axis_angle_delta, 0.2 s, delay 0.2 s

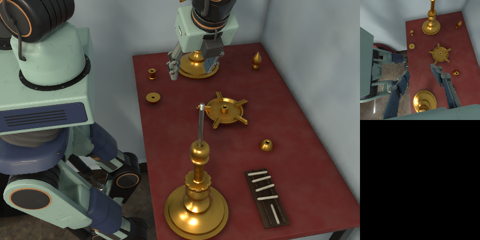R 321 -43 1000, -6 43 -90, 99 14 0, 68. Base. Camera 193 -650 1466, 12 69 -71, 99 -17 0

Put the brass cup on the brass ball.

position: -1.9 6.9 -6.6; rotation: 0.13 0.02 0.99 14.4
base: 0.0 0.0 0.0
